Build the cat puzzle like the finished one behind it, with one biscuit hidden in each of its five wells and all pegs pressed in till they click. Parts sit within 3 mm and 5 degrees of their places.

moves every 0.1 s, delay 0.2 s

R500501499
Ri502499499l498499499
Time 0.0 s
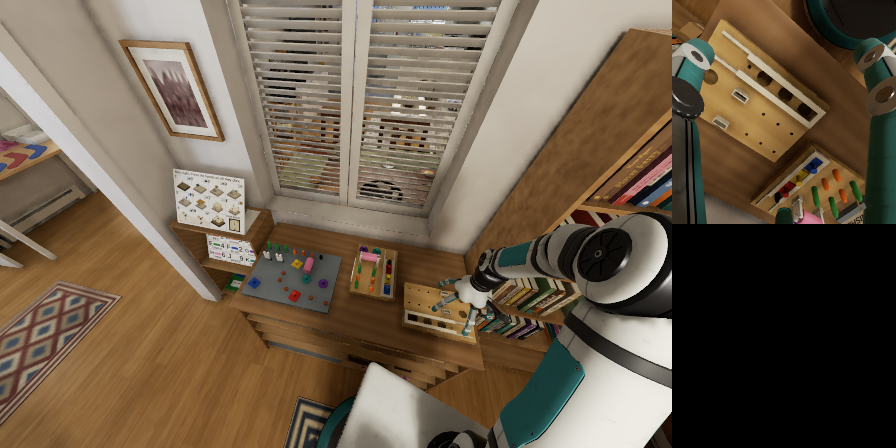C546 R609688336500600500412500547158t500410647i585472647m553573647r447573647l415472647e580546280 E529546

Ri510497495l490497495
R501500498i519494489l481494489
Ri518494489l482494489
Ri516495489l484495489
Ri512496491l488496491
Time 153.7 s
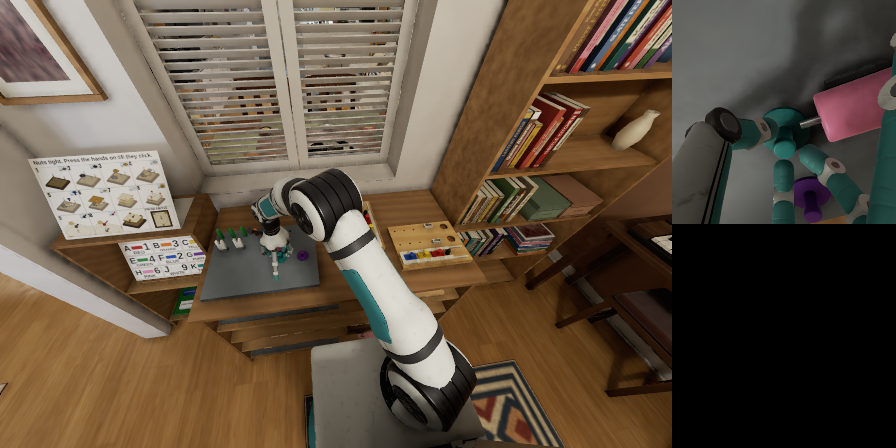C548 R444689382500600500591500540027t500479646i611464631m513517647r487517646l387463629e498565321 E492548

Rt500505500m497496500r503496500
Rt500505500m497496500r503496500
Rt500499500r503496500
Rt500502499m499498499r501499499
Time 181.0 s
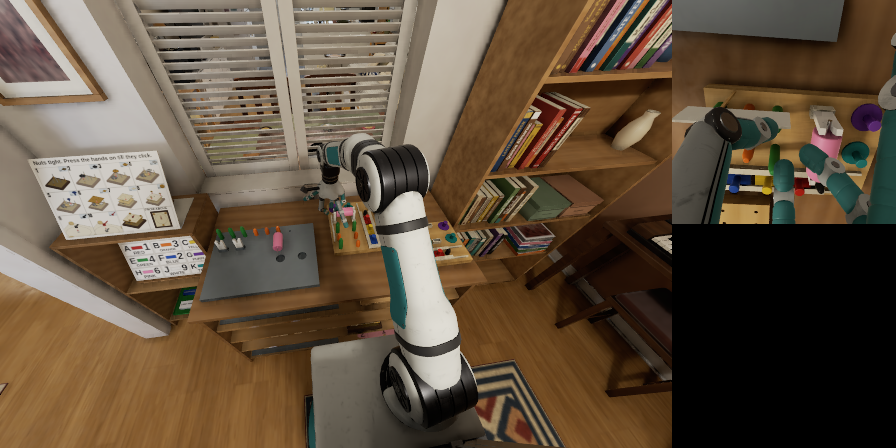C548 R495660418500600500566500575027t500479646i611464631m513517647r487517646l387463629e525557329 E492548

B505536499
B507548499
B508556499
R499500499 B508560500
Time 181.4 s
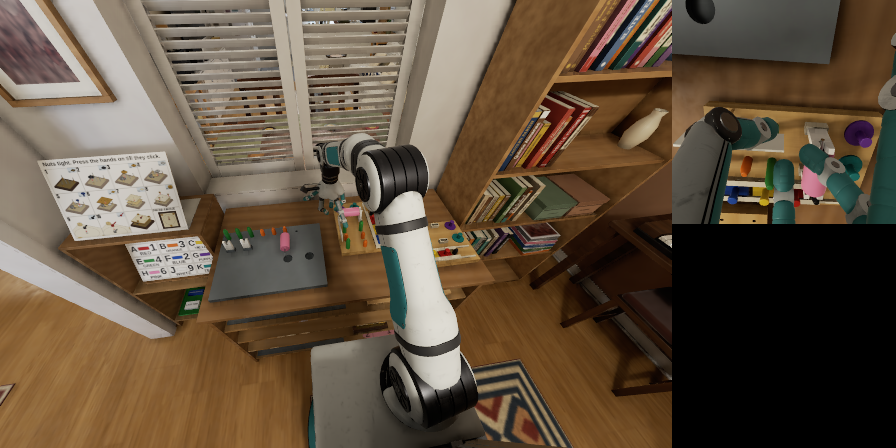C548 R494660418499600500566500575027t500479646i611464631m513517647r487517646l387463629e523558329 E492548

B508562500
B508561499
B508557499
B508549499
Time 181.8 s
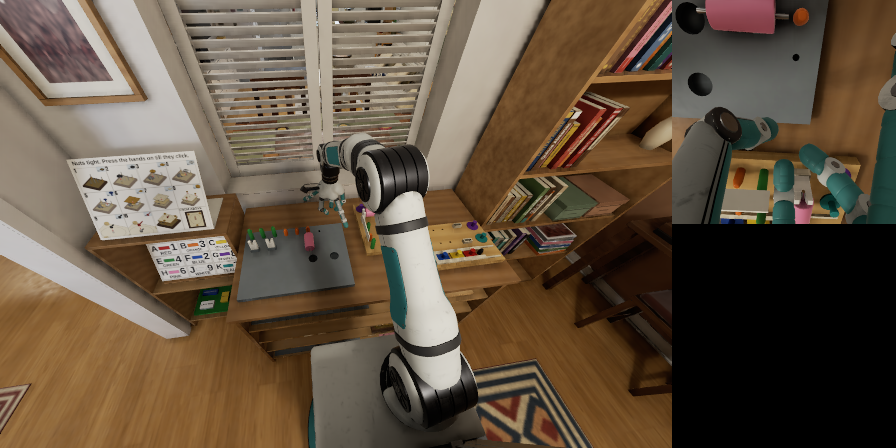C548 R495660418500600500566500575027t500479646i611464631m513517647r487517646l387463629e529557329 E492548

B506539499
B503526500
B501513500
hold
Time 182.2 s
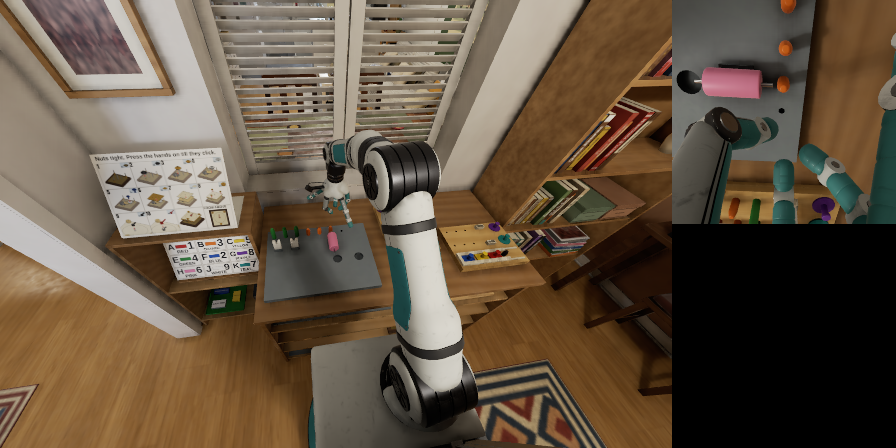C548 R502659415500600500566499575027t500479646i611464631m513517647r487517646l387463629e535553324 E492548

hold
hold
hold
hold
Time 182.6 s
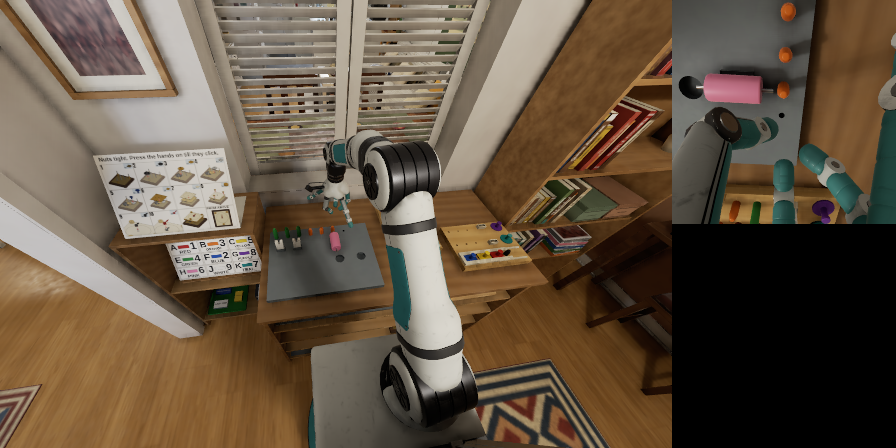C548 R502659415500600500566500575027t500479646i611464631m513517647r487517646l387463629e533553324 E492548

hold
hold
R501502498
R501510498
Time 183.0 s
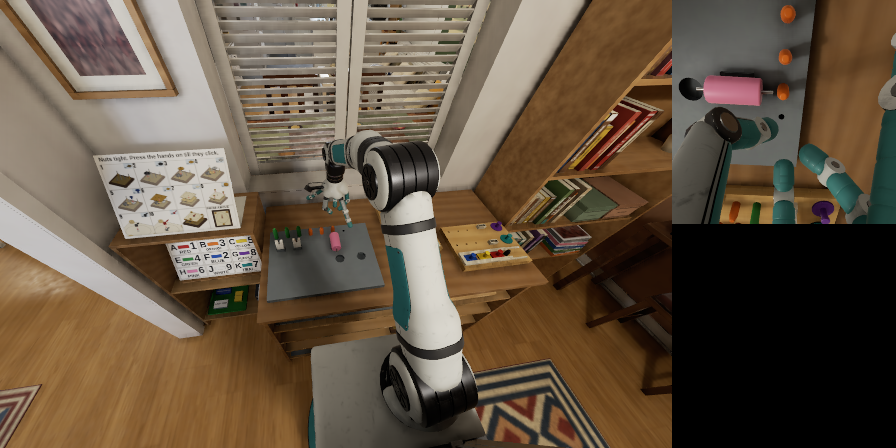C548 R501659415500600500566500575027t500479646i611464631m513517647r487517646l387463629e534553324 E492548

R500521498
R499537498
R498547498500499500500
R498542498
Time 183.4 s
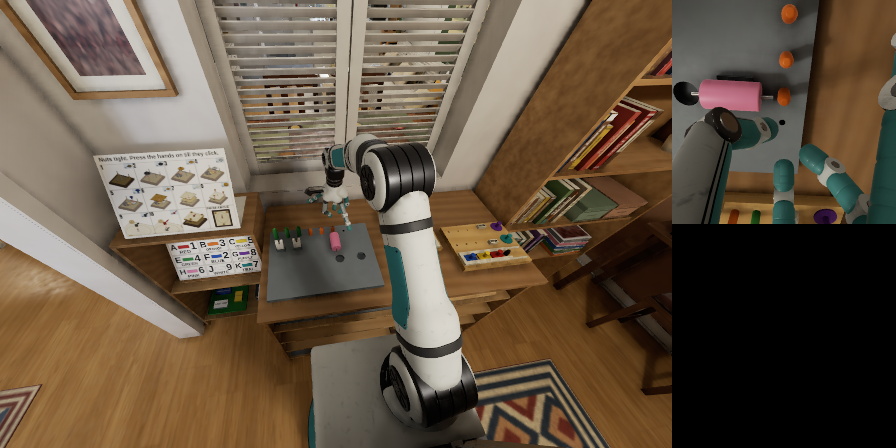C548 R501663415500600500566500575027t500479646i611464631m513517647r487517646l387463629e533555325 E492548

R499528498
R500513498
R501504498
hold
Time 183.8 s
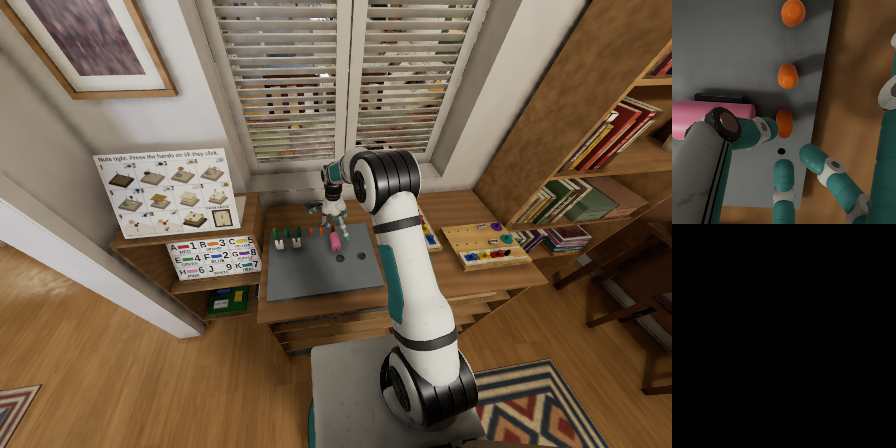C548 R500680414500600500565500576027t500479646i611464631m513517647r487517646l387463629e531561331 E492548

hold
R502509499t500501500m499499500r501499500
R502518499t500502499i501500499m498498499r501498499l501500500
R502521499t500509496i499500501m495493496r505493496l503501502
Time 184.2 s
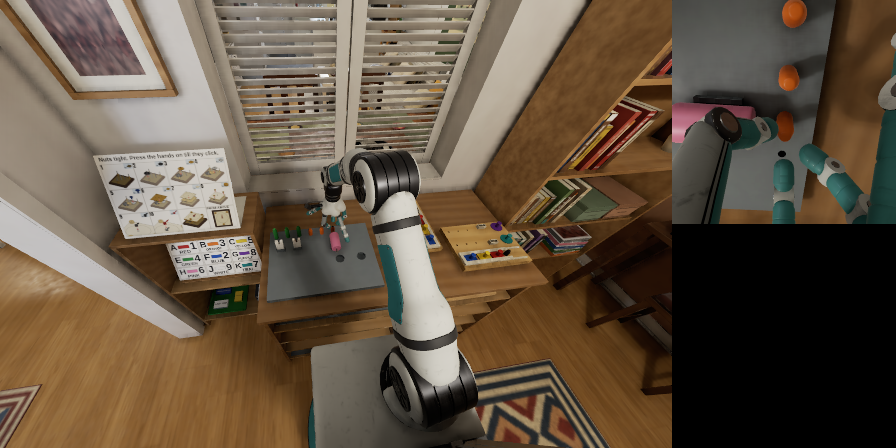C548 R500681414500600500565500576027t500479646i611464631m513517647r487517646l387463629e530561331 E492548

R501517500t500501500i502499498m499499500r501499500l500500499
R501510499t500505498i500500499m497496498r503496498l501501502
Rt500508495i497501503m495494496r505494496l503501503
Rt500497502i502499498m502502502r498502502l499500499
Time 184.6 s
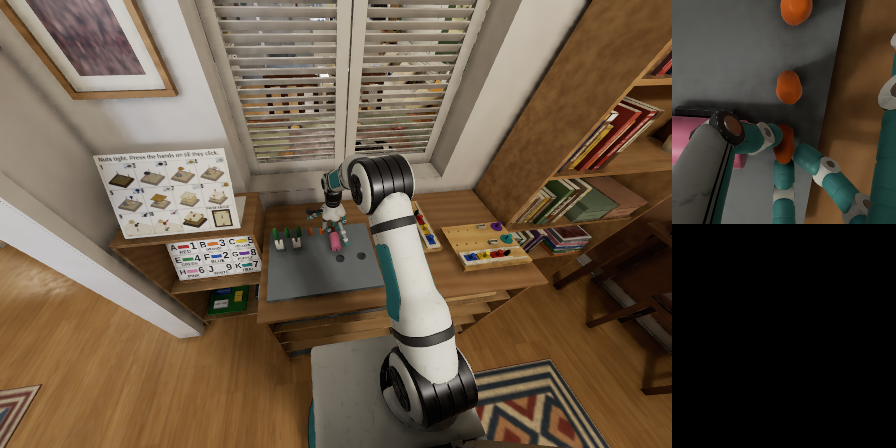C548 R500689414500600500565500576018t500483645i611464631m510513645r490514645l389464630e529565334 E492548

Ri504499496m503504503r497504503
Rt500501500i503499497m499499500r501499500l498499498
Rt500520488i499501501m488484489r512484489l502501502
Rt500533474i494502505m481474477r519474477l504501504
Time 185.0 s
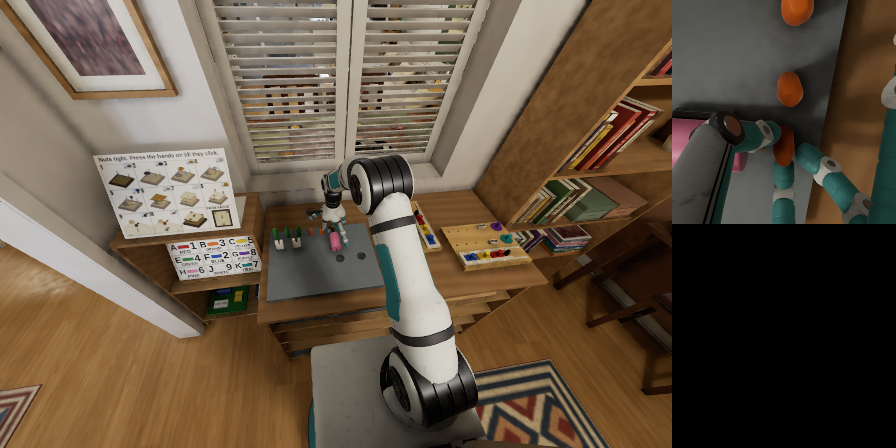C548 R500689414500600500565500576021t500481646i612464630m511515647r489515646l388464630e529565334 E492548

Rt500503498i500500499m498497498r502497498l499500500
Rt500517489i498501502m490486490r510487490l502501502
Rt500529476i495502504m483477478r517477478l506502505
Rt500532472i494502505m481474475r519474475l506502505
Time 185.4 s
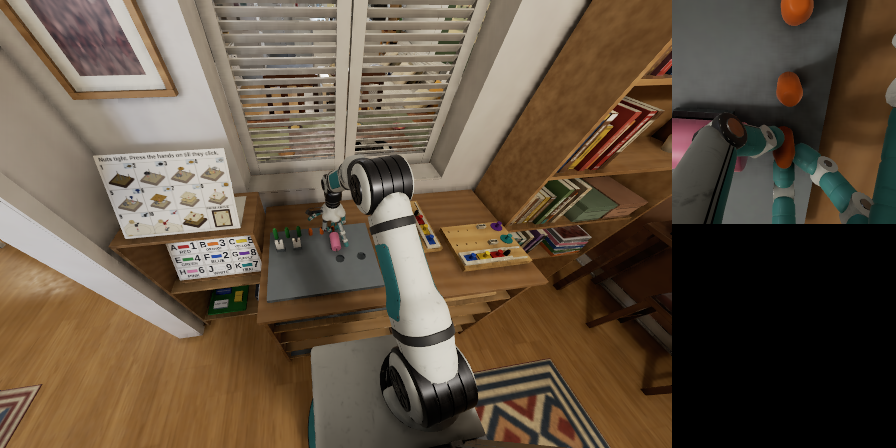C548 R500689414500600500565500576013t500486644i609465632m509512645r491512645l389464631e529565334 E492548

Ri494502505l506502505
Rt500531473i494502504l506502505
Rt500530474i494502504l506502504
Ri493502504
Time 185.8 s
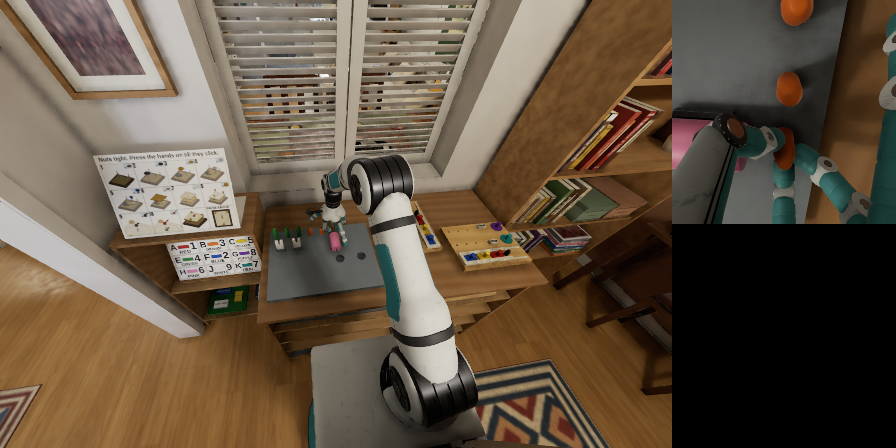C548 R500689414500600500565500576011t500487643i603467637m508511644r492512644l396466637e529565334 E492548

Ri493502504
R502493499i493502504l504501503
R502484499i493502504l506502503
R502473498l504501502
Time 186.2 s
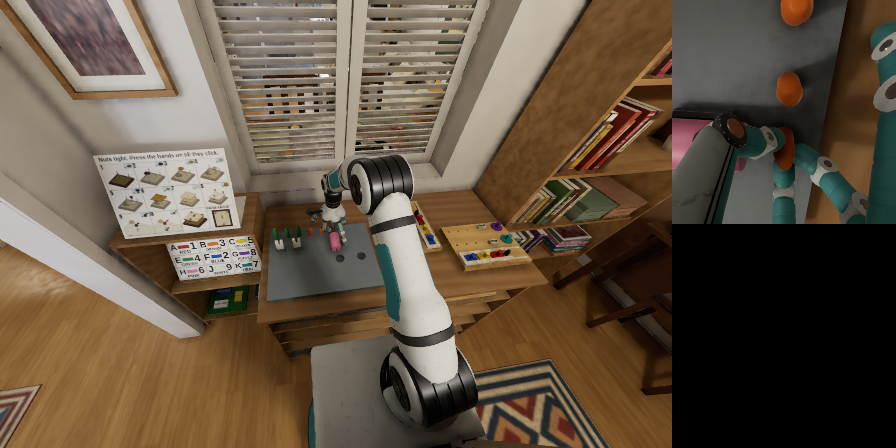C548 R500689414500600500565500576011t500487643i595469642m508511644r492512644l401468640e529565334 E492548

R505466498500501500500l500500499
R515460497500503500500l502500501
R526458496500505500500l504501502
R536462495500508500500
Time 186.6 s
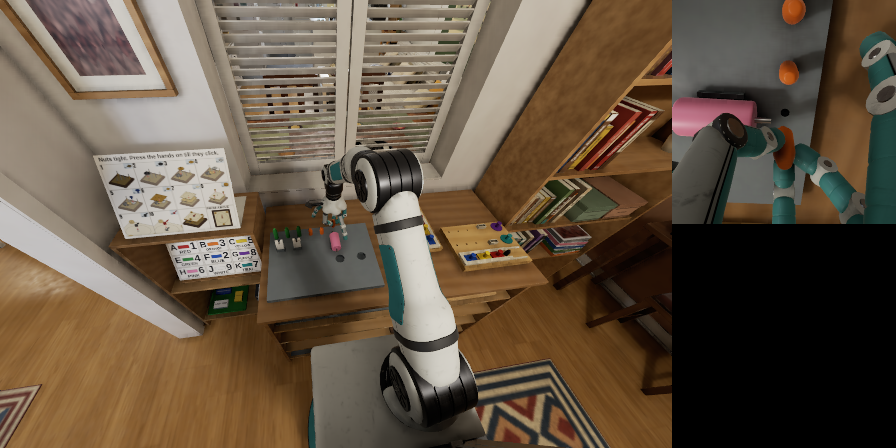C548 R501676414500600501566499575011t500487643i590471645m508511644r492512644l405469643e531560330 E492548

R544469493499510500500
R549477493499510500500
R552483493499511499500
R553488492500512499500
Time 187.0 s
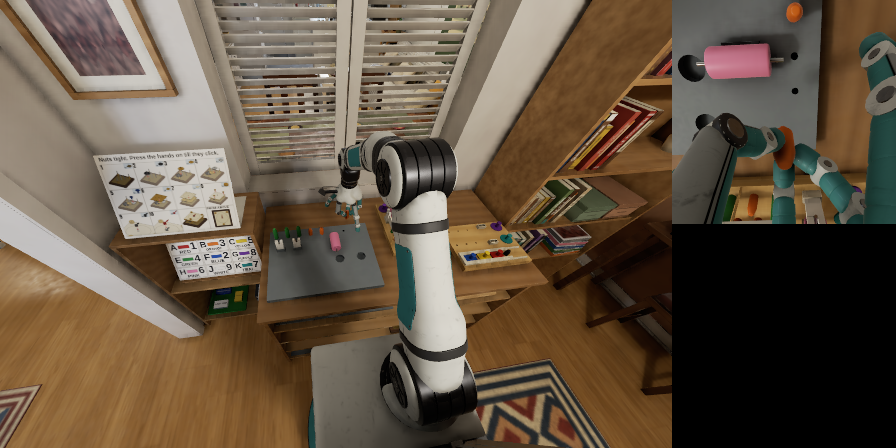C548 R517661412500600500575500566011t500487643i589471645m508511644r492512644l409470645e539551323 E492548

R554491492500512499500
R554494492500511499500
R555496492500511499500
R555498492500512499500
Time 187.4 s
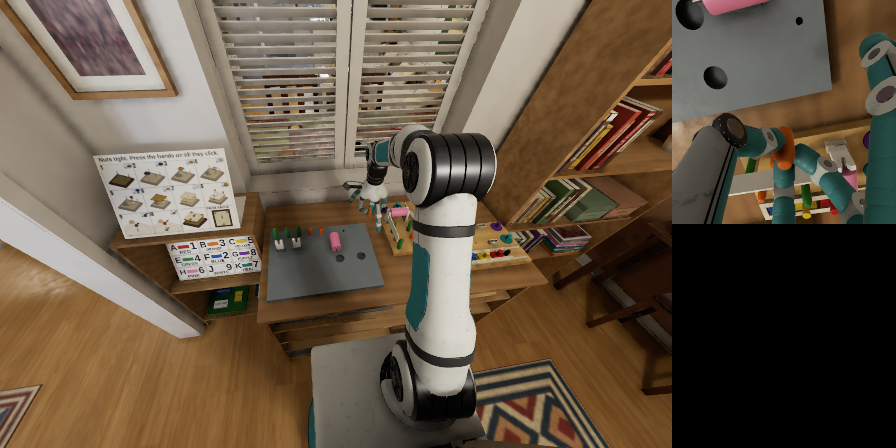C548 R539656410501600500585499553011t500487643i589471645m508511644r492512644l410470645e547546318 E492548

R555499493500512499500
R554500492500512499500
R554501492500512500500
R555502492500512500500
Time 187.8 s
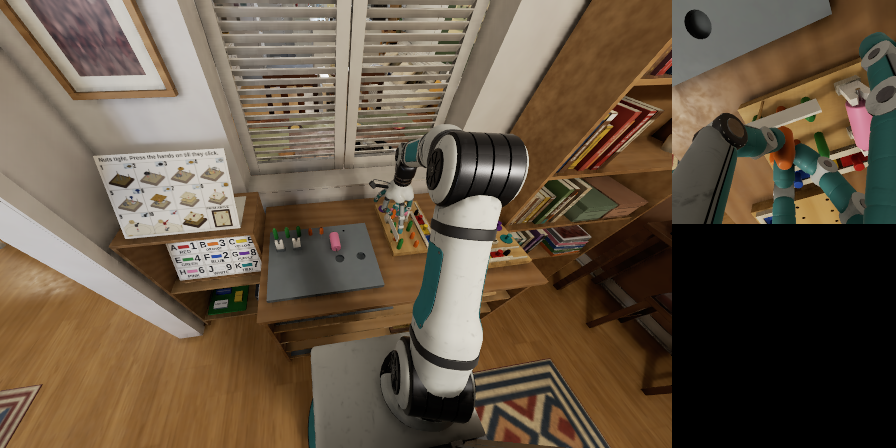C548 R563654407502600500593498537011t500487643i589471645m508511644r492512644l410470645e555545315 E492548

R555503492500512499500
R554504492500512499500
R554505493500512499500t500530475m481474474r519474474l502501500
R554508492500511499500
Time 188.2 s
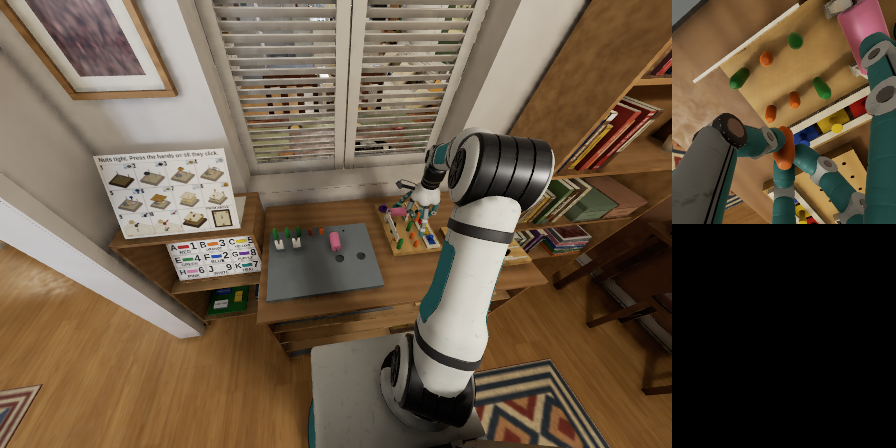C548 R583655405502600500598498521011t500487643i589471645m508511644r492512644l410470645e563546315 E492548

R554510492500511499500
R553513492500512499500
R552516493500512499500
R550521493500510499500
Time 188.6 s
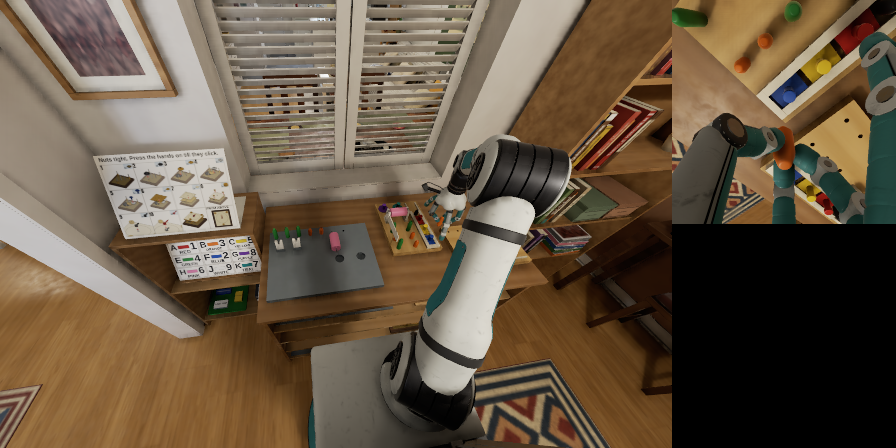C548 R608658401503600499600497502011t500487643i589471645m508511644r492511644l412471645e573549317 E492548

R547527494500510499500
R539536495501508499500
R529541496501506499500
R517535497500504499500
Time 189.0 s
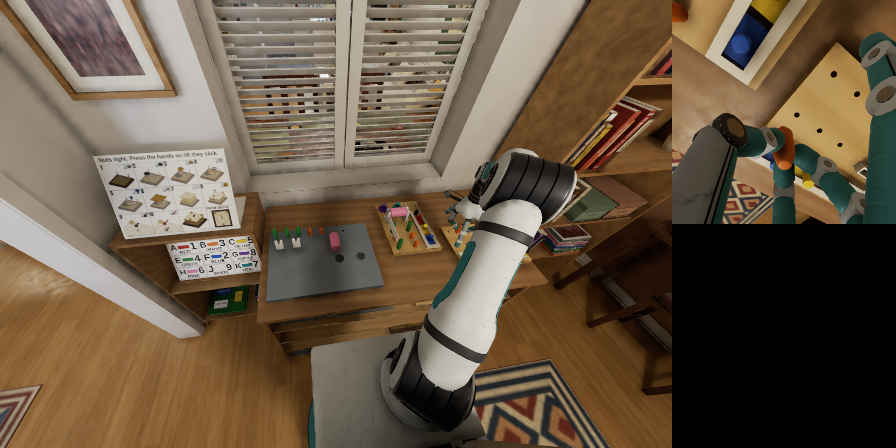C548 R629668399504600498599496486011t500487643i589471645m508511644r492511644l412471645e583557321 E492548

R507524499
R502513499
hold
hold
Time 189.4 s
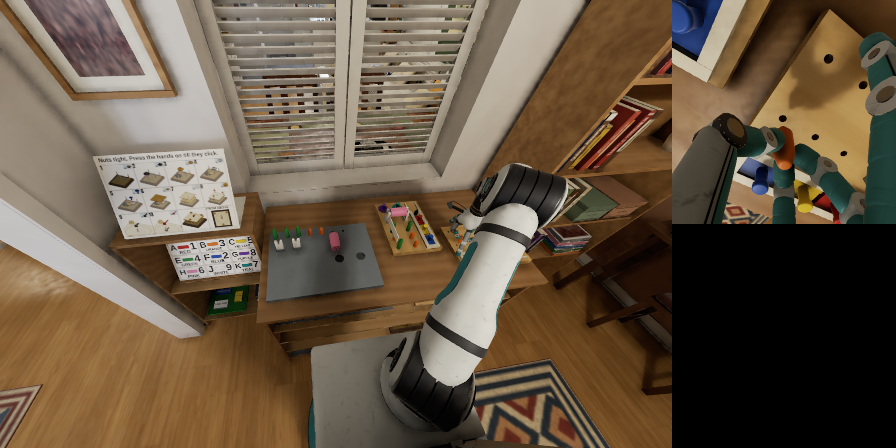C548 R635681398504600498598496481011t500487643i589471645m508511644r492511644l412471645e589565325 E492548

hold
R501506500
R501512500
R500514500500500499500
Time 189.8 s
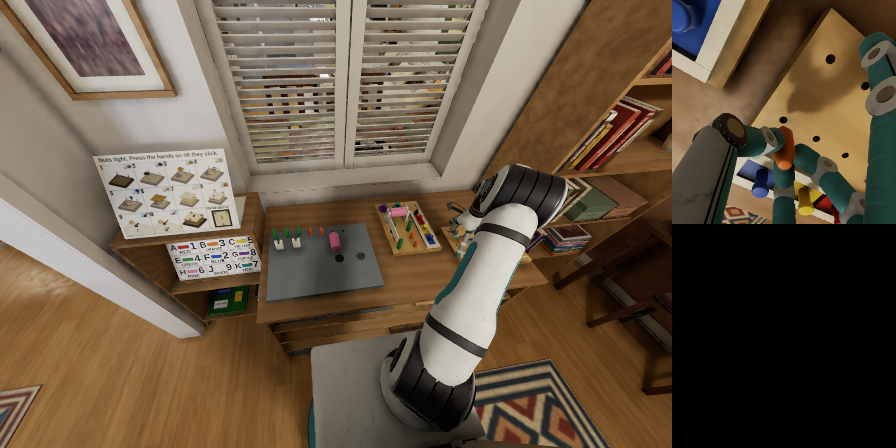C548 R635682398505600499598495481011t500487643i589471645m508511644r492511644l412471645e589565326 E492548

R501513500
R501508499
hold
Rt500529476m481473474r520474474
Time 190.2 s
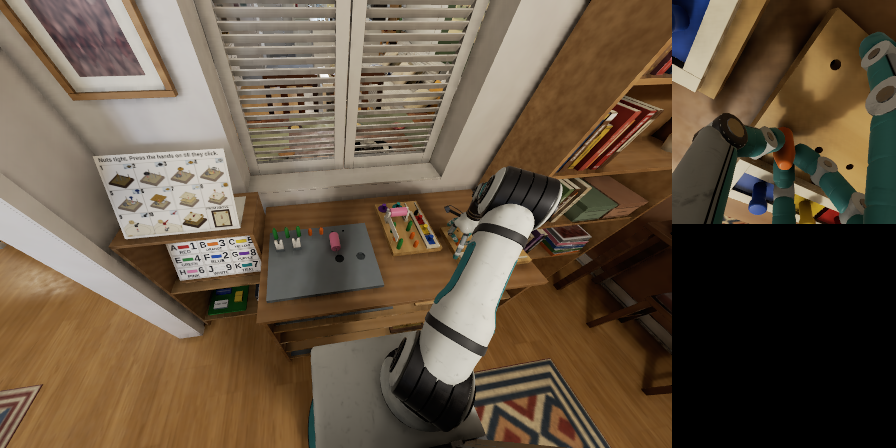C548 R635686399506600499598494481011t500487643i589471645m508511644r492511644l412471645e590567327 E492548

hold
R501503499
R501506499
R501510499
R501513499
R501516499
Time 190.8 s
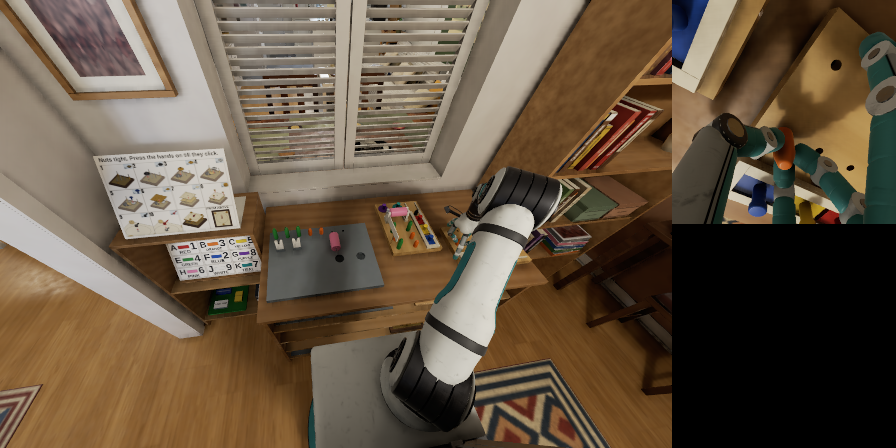C548 R635687399506600499598494481011t500487643i589471645m508511644r492511644l412471645e590568327 E492548

R501516499t500531473m482474475r518474476
R501518499500500501500
R501518499
R501518499
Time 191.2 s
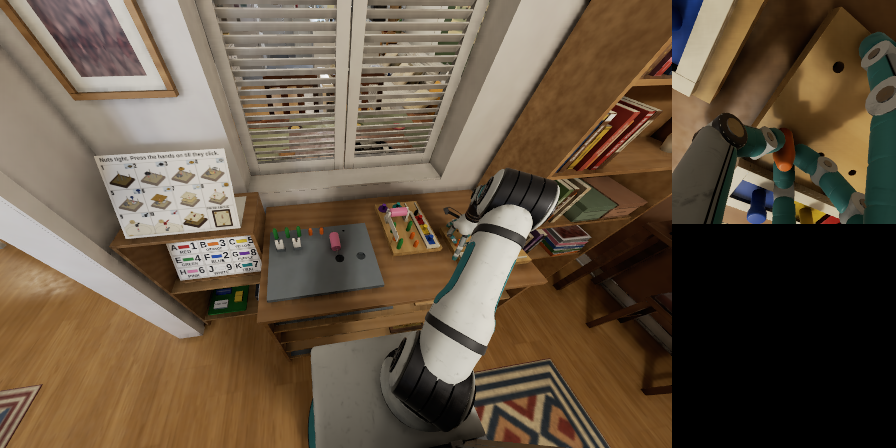C548 R635688400506600499598494481011t500488643i589471645m508511644r492511644l412471645e591569329 E492548

hold
hold
R501514499
R501510499
R501506499
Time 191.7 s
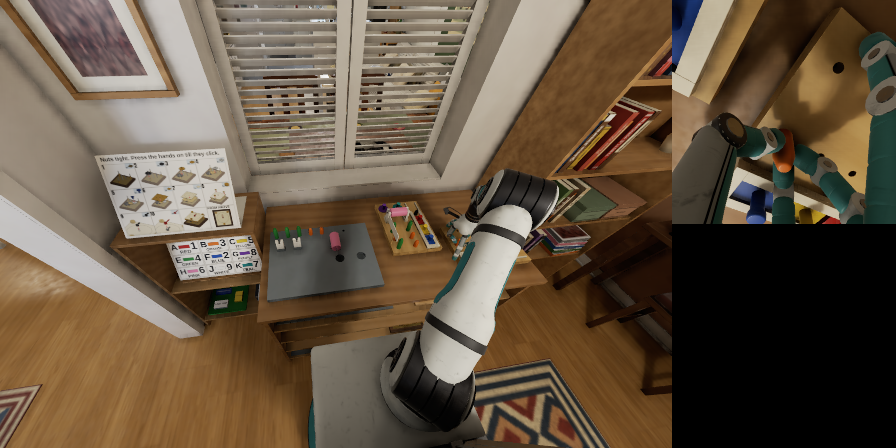C548 R635688400506600500598494482011t500488642i589471645m507511644r491511644l412471645e591569330 E492548

R501502499t500524481m486480483r515480483
R501502499t500509494m495493495r506492495
Rt500500499m499500500r500499500
Rt500500499m500500499r500501500
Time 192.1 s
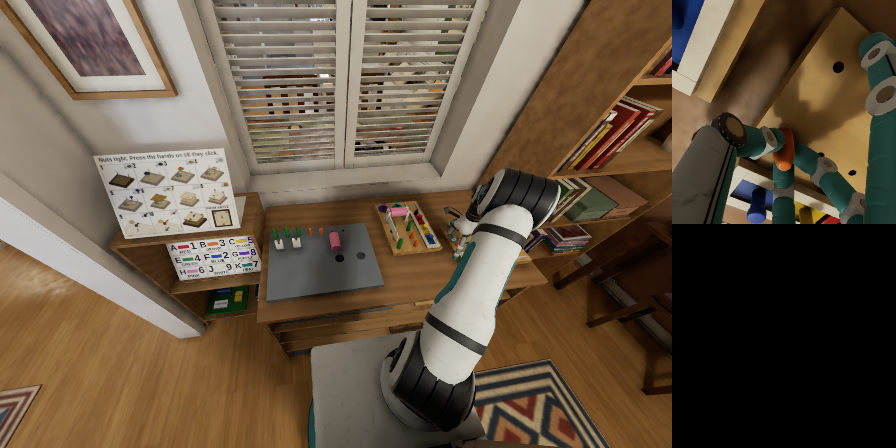C548 R635688399505600499598495482011t500487643i589471645m508511644r491511644l412471645e590569328 E492548

Rt500501499m500500499
Rr501499499
Rt500500501i504499498m501501501r500501500l496499498
Rt500498501m502502501r498502500
Rt500495501m503504501r497504500
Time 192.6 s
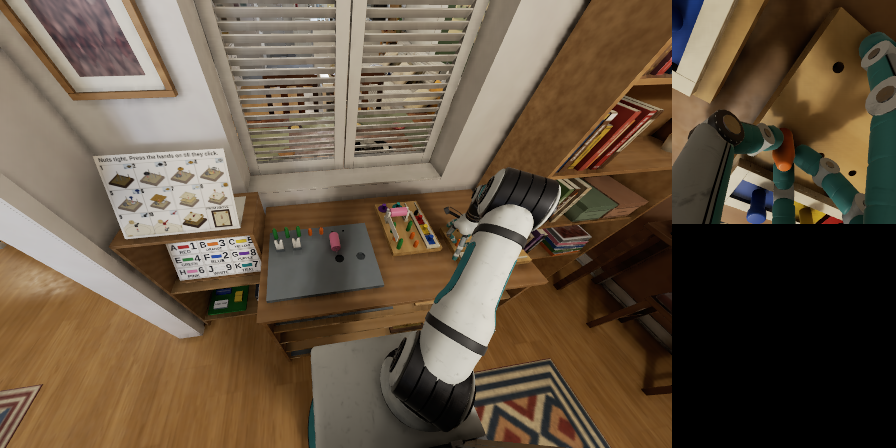C548 R635688399505600499598495481016t500485643i590471645m509513644r490513645l412471645e590568328 E492548

Rt500495500l498499499
Rt500496501i508497495m502503501r498503501l492497496
Rt500497502i513496492m502503501r498503501l487495492
Rt500497502i513496491m502503501r498503501l488496493
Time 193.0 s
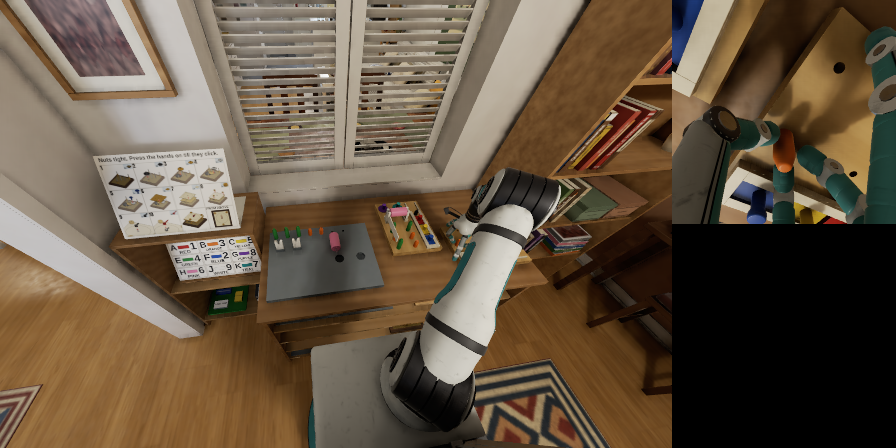C548 R635688399505600499598495481025t500480644i593470643m511516645r488517645l408470643e590568328 E492548

Rt500497502i510497492m502502501l490497493
Ri507498494m502502501r499501501l492498494
Ri508497492r500501501l493498494
Rt500499500i507497494
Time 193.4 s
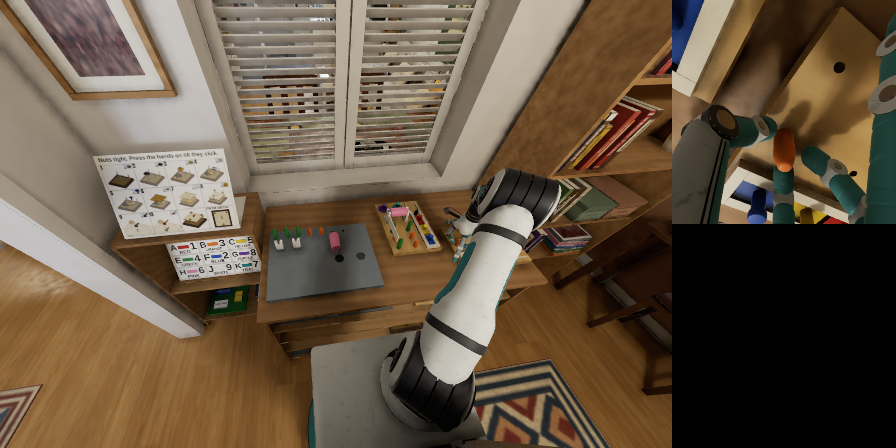C548 R635688399505600499598495481032t500477646i605466636m514519646r486519646l393465634e590568328 E492548

hold
Ri503499497
R501502500i501500499
hold
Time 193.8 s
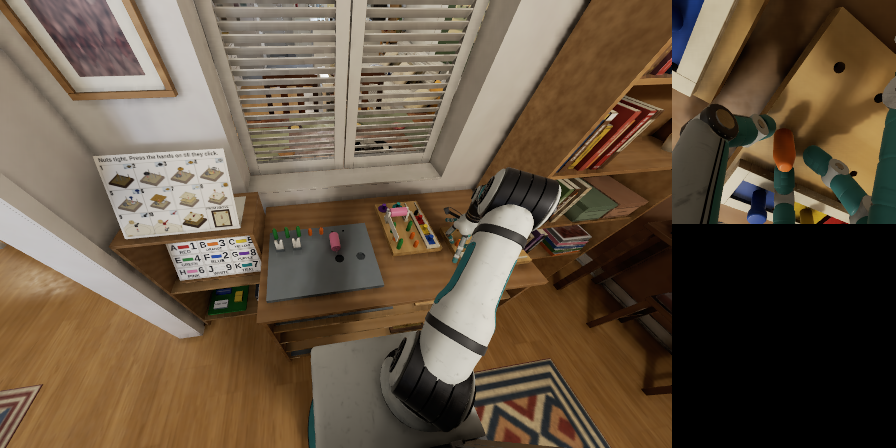C548 R635688399505600499598495481034t500475646i612463630m515520647r486520647l388464630e590568328 E492548

hold
hold
R501493499
R501484499
R500474499
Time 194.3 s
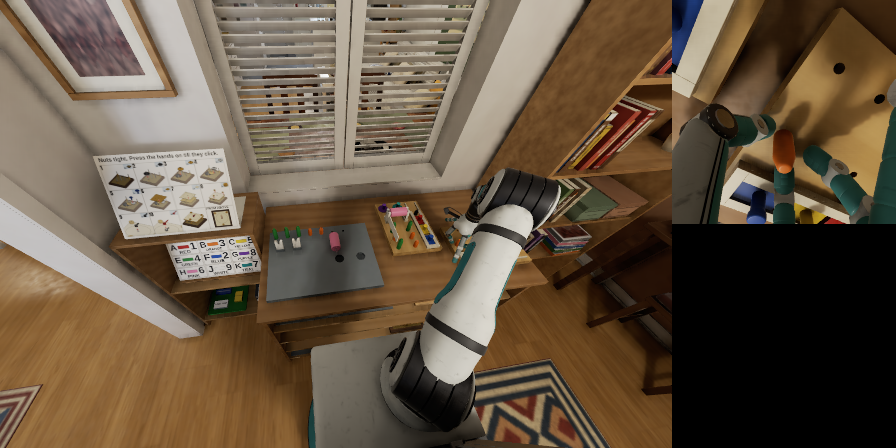C548 R635689399505600499598495481034t500475646i613463629m515520647r486520647l388464629e590569328 E492548

R497468500
R486463501500501500500
R473462503500503500500
R461468504500504501500
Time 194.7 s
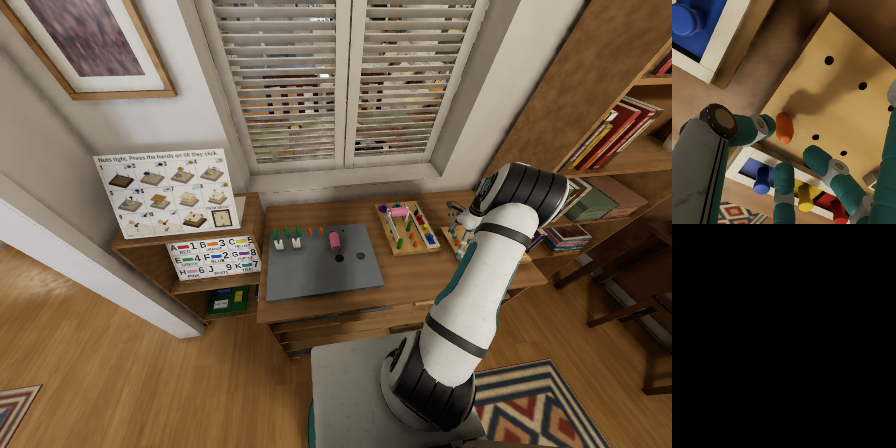C548 R634680398505600499598495481034t500475646i612463629m515520647r486520647l388464629e588563324 E492548

R454477504500505501500t500501500m499498500r501498500
R450485505500505501500t500502499m498498499r502497499
R448489505500506501500t500512495i497501503m493490495r507490495l503501503
R447493505500506501500t500502500i500500499m499498500r501498500l499500500
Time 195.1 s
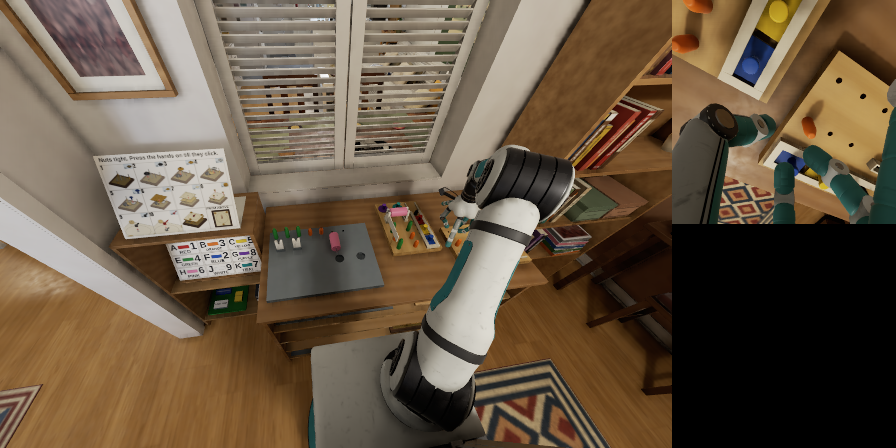C548 R618664400505600499597495476033t500476646i613463629m515520647r486520647l388464629e578553320 E492548

R446496505501505501500t500506498i498501501m496495498r503495498l502500501
R446499505501505502500t500495503i502499498m502503502r498503502l499499499
R446500505500506502500t500497502l498499498
R447501506500506501500
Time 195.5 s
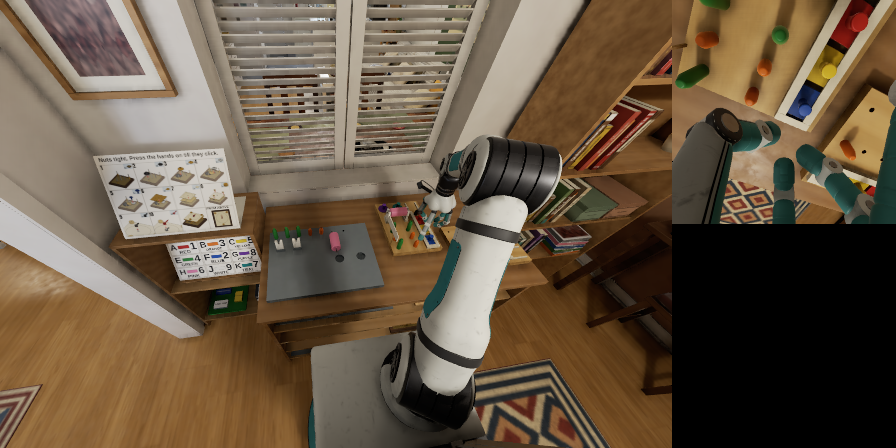C548 R595660402505600499595495468021t500482645i611464631m511515645r489515645l388464630e568548317 E492548

R447502505500505501500l498500498
R446502505501505501500
R446502505501506501500
R447502505500506502500
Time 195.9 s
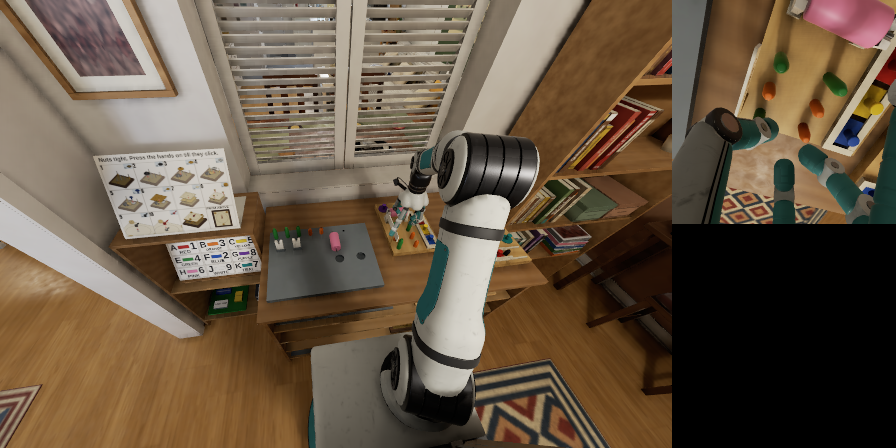C548 R571660405504600499592496460026t500479646i613463629m512517646r488517646l387463629e559546317 E492548

R447502505500505502500
R447502505500505501500
R446502505501506501500
R446502505501506501500
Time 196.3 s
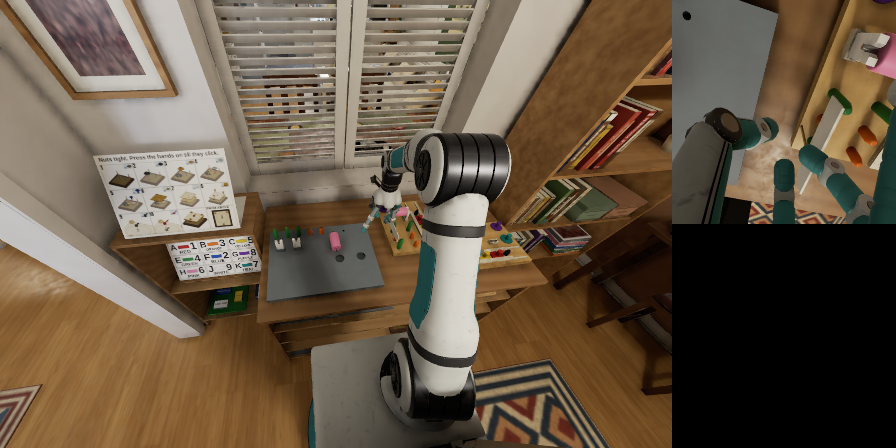C548 R547661407502600500588498452026t500479647i613463629m512517646r488517646l387464629e551546318 E492548

R447502504500505501500
R447503505500505502500
R447505505501506502500
R448509505501506501500
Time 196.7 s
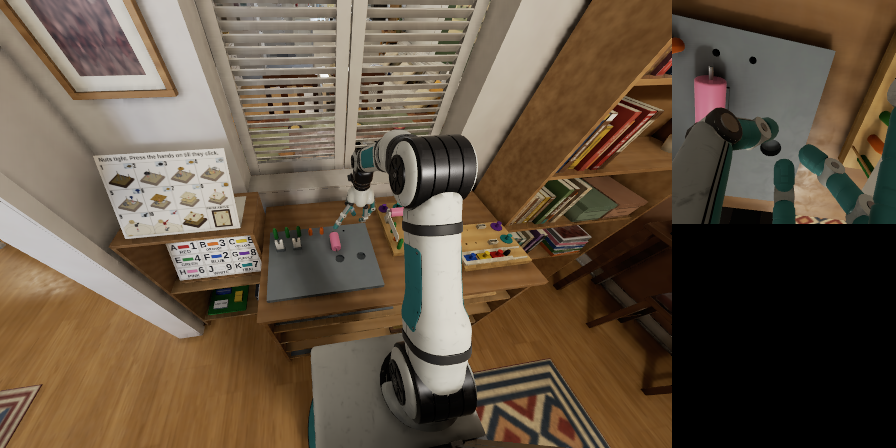C548 R523661409502600500584498445026t500479647i613463629m512517646r488517646l387464629e542548320 E492548

R449513504500505501500
R453521504500505501500
R460527504501504501500
R475527502501502501500
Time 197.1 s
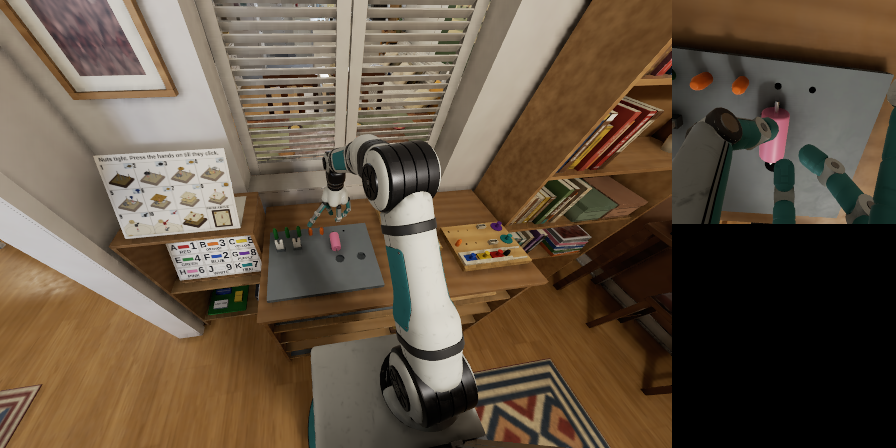C548 R500665411501600500579499438026t500479647i613463629m512517646r488517646l387464629e532553324 E492548

R490522500500501501500
R499513499
hold
hold
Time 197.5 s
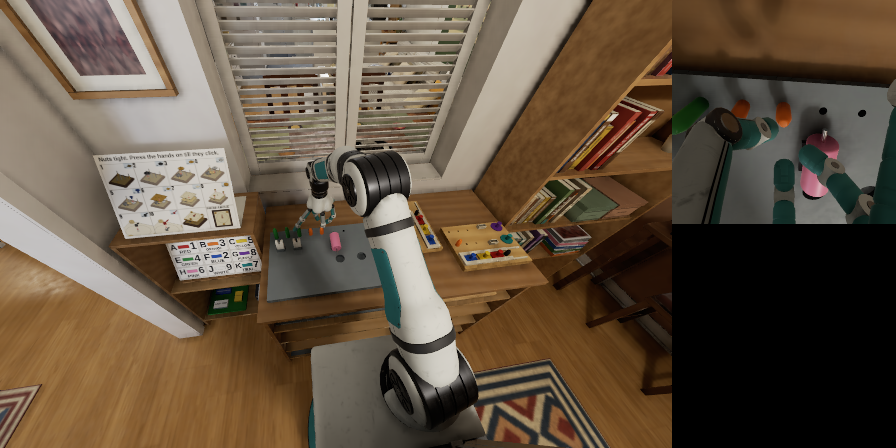C548 R488676412501600500576499435026t500479647i613463629m512517646r488517646l387464629e526561329 E492548

hold
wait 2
R502499499
hold
hold
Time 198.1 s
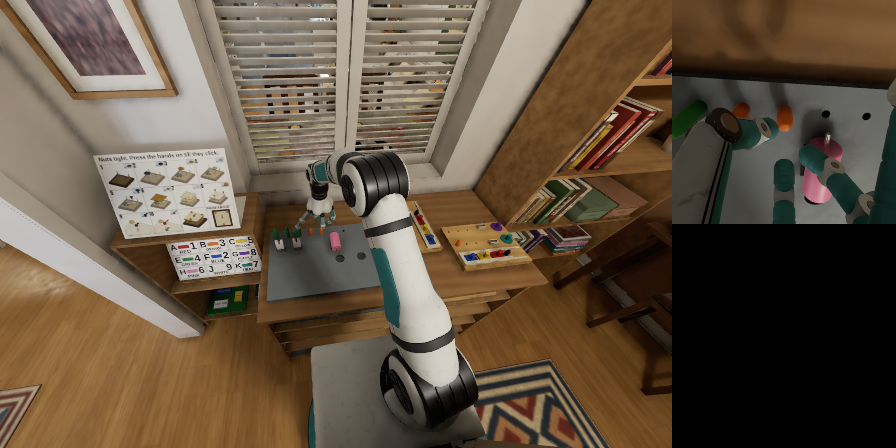C548 R487677412500600500576500435026t500479647i613463629m512517646r488517646l387464629e525561329 E492548

hold
R502506499
R502513499
R502522499
R502527500
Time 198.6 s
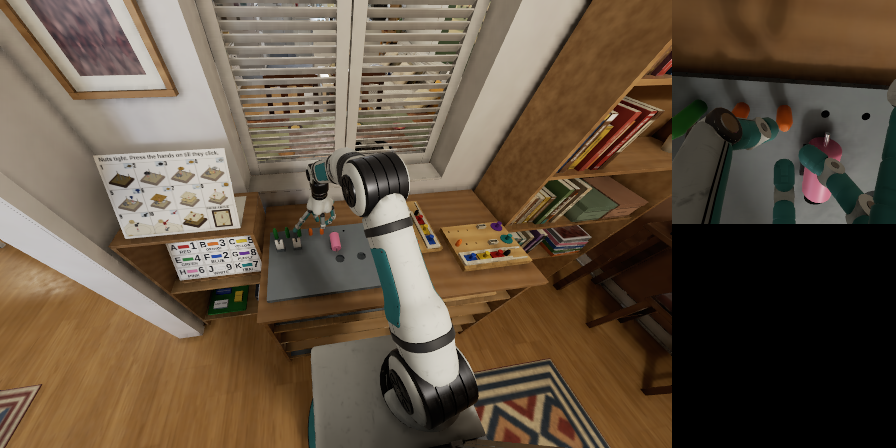C548 R488677413500600500576500435026t500479647i613463629m512517646r488517646l387464629e525561329 E492548

R502523499
R501515499
R501507498
hold
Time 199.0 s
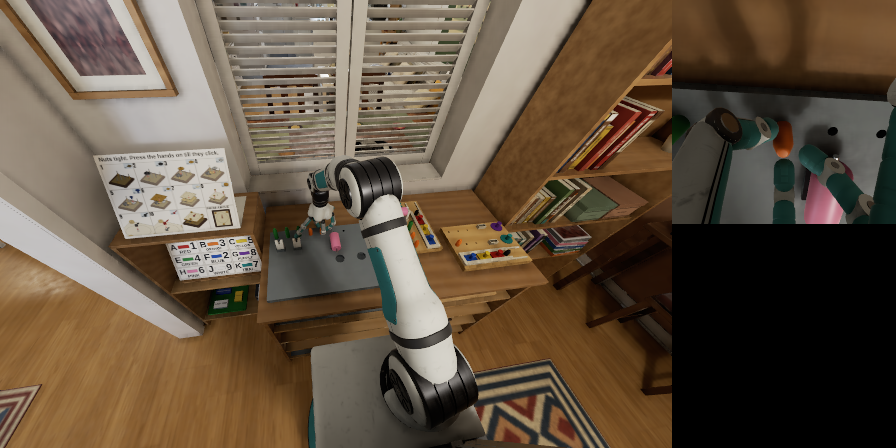C548 R488687413501600500576500435026t500479647i613463629m512517646r488517646l387464629e524566332 E492548

hold
hold
Rt500503500m499498500r501498500
Rt500505500m498497500r502497500
Rt500505500m498497500r502496500
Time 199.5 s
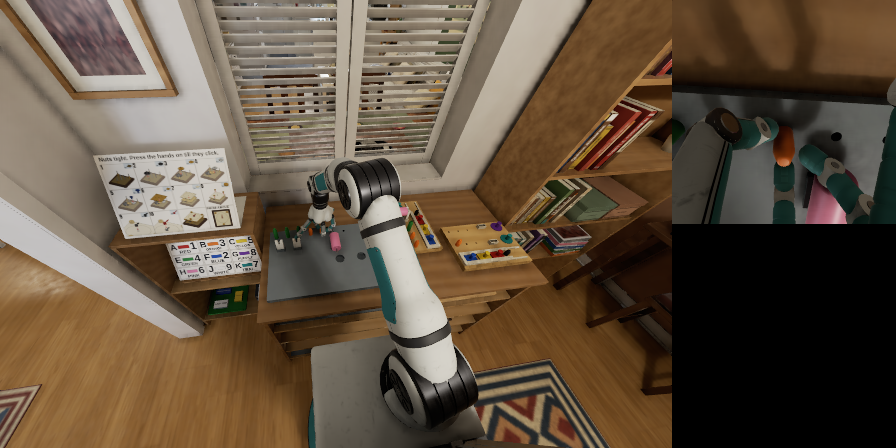C548 R488689413500600500576500435026t500479647i613463629m512517646r488517646l387464629e524567333 E492548

Rt500505500m497496500r503496500
Rt500505500r503496500
Rt500505500m497496500r503496500
Rt500508495i499501501m496495496r504494496l501500501
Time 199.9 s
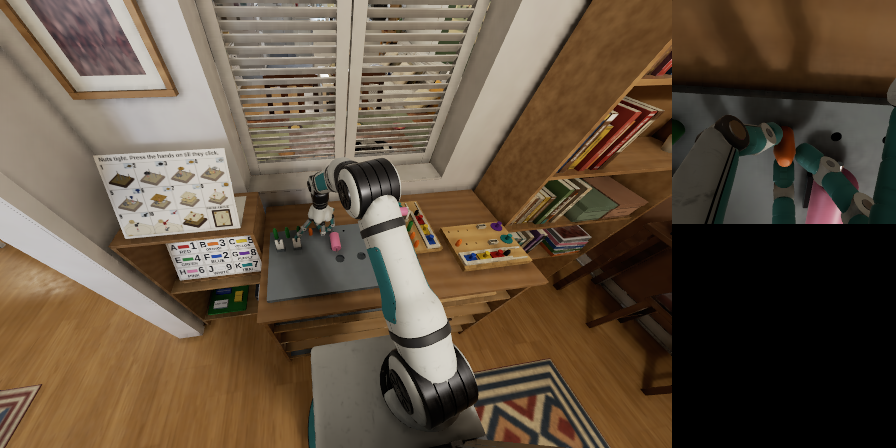C548 R488689413500600500576500435017t500485647i613463629m510514647r490513647l387464629e524567333 E492548

Rt500523484i496502504m488483487r513483486l505501504
Rt500534470i494502505m481474475r520473474l506502505
Rt500536466i494502505m480472472r521471471l506502505
Rt500535467i494502505l506502505
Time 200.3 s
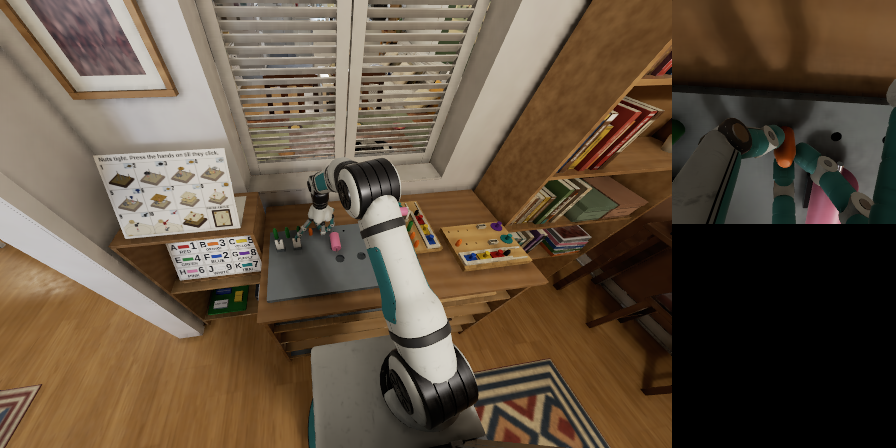C548 R488689413500600500576500435012t500487646i611464631m509512646r491512646l390464631e524567333 E492548

Rt500534468i494502505l506502505
Rt500534469i494502505l506502504
Ri494502504l506502504
Ri494502504l506502504
